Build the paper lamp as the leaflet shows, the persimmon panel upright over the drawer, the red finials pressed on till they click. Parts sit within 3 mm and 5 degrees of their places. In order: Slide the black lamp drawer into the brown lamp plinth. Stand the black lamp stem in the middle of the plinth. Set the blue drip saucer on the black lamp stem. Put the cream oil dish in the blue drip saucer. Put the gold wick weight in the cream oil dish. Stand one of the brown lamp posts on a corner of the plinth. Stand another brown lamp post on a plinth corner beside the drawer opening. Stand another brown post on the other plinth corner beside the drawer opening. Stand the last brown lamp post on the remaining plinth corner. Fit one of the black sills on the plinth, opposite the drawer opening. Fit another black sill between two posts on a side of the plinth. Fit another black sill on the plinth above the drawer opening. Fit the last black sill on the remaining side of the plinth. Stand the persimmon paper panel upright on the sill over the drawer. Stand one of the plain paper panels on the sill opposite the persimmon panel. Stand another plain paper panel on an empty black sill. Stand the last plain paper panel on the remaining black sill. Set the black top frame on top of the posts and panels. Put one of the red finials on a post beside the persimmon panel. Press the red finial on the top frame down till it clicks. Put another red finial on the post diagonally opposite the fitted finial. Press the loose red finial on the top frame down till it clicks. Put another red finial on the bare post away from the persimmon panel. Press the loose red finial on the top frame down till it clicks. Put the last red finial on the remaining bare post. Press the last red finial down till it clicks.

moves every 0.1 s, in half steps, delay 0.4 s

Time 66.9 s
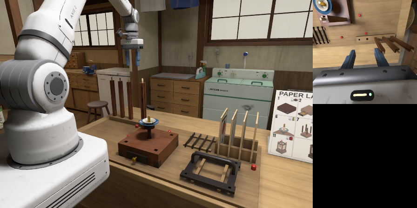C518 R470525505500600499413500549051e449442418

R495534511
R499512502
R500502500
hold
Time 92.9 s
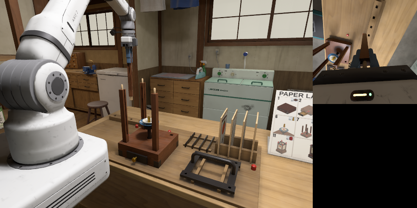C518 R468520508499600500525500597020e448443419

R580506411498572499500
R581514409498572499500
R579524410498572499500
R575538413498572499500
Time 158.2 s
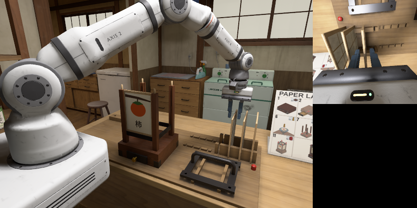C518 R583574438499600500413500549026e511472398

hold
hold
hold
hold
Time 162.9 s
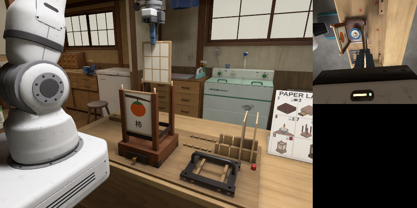C518 R500499460500600500549500587005e451424383

hold
hold
R500532500
R499568502498500499500
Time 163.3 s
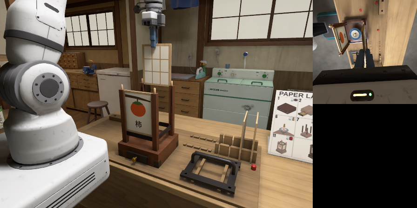C518 R500501460500600500549500587005e452424383

R499596502
R499608502
R499614497
R499612497
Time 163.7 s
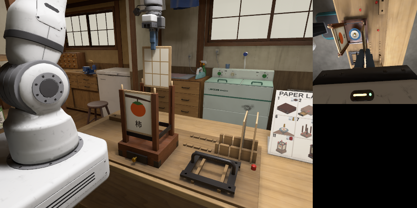C518 R500506460500600500549500587005e452424384

R500596500
R500574500
R500548500
R500528500
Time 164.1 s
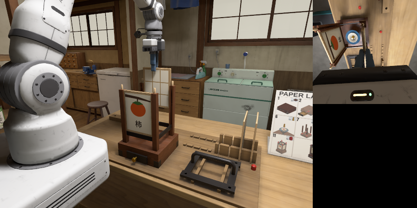C518 R500529460500600499549501587005e455427390

hold
R498502499
hold
hold
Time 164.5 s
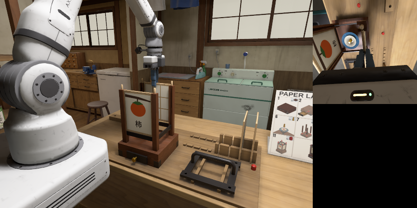C518 R500543460500600499549501587005e459431396

R500500500500500500513
hold
hold
hold
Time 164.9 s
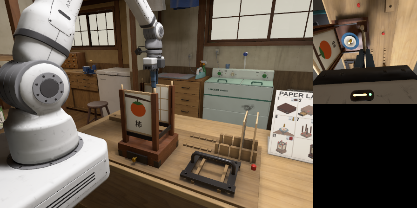C518 R499544460500600499549501587005e460431397

hold
hold
R501468498
R503434499500498500500
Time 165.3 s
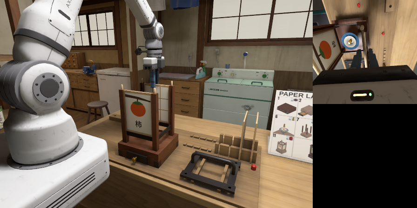C518 R500544460500600499549501587018e460431397

R515414496500486500500
R535418489500472500508
R573440482500460500500
R606464472500452500500
R623492464500448500500
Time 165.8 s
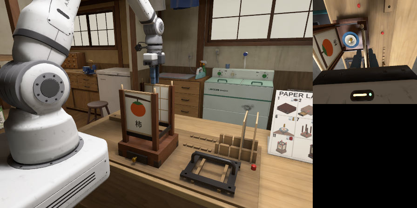C518 R500537460500600499549501587018e458429394

R625514463498448499500
R623528464498448499500
R623534464501448498500
R621540463501448498500
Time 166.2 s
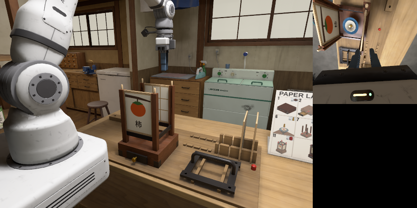C518 R514524456500600500523500597026e461428390

R619544462501448498500
R617548466498446499500
R617550466498446499500
R615554465501448498500
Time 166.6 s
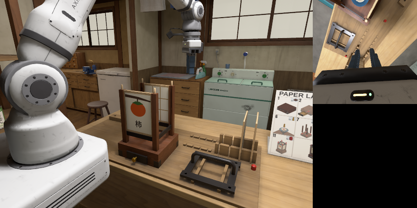C518 R540529448500600500485500599026e476435392

R613560466501448498500
R605568469501448498500
R594574474499452497500
R565568480499460497500
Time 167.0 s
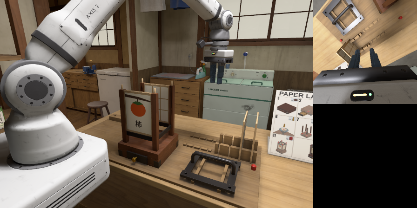C518 R565538441499600499448500585026e493447394

R535558489501470498500
R514534497501484498500
hold
hold
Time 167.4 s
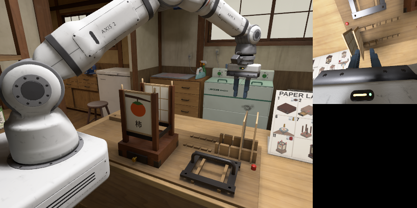C518 R588552434499600500420500560026e509465394

hold
hold
hold
R500528500
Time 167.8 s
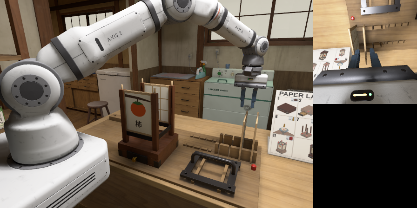C518 R593560432500600500413500549026e513472394

R500556500
R500568500
R500558500
R498534499
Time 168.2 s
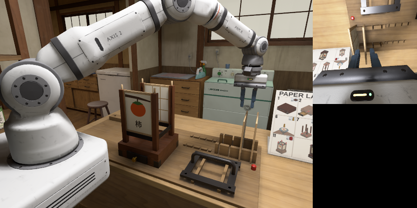C518 R593560432500600500413500549026e513471394

hold
hold
R500498500500500500474
hold
